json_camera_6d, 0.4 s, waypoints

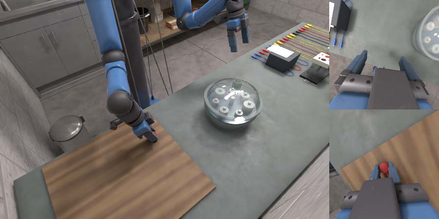R -48 98 739, 39 53 76, 28 71 -64, 27. L 353 -303 887, 32 81 50, -70 55 -44, 94. Base. Camera 663, -5 -66 -75
{"right": {"position": [-0.048, 0.098, 0.739], "rotation": [0.876, -0.466, -0.127, 0.285, 0.711, -0.643], "gripper": 0.027}, "left": {"position": [0.353, -0.303, 0.887], "rotation": [0.632, 0.208, -0.746, -0.705, 0.554, -0.443], "gripper": 0.094}, "base": [0.000, 0.000, 0.000]}

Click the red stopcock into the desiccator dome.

{"right": {"position": [-0.030, 0.061, 0.709], "rotation": [0.876, -0.466, -0.127, 0.284, 0.710, -0.644], "gripper": 0.016}, "left": {"position": [0.353, -0.303, 0.887], "rotation": [0.632, 0.208, -0.746, -0.705, 0.554, -0.443], "gripper": 0.094}, "base": [0.000, -0.001, -0.001]}
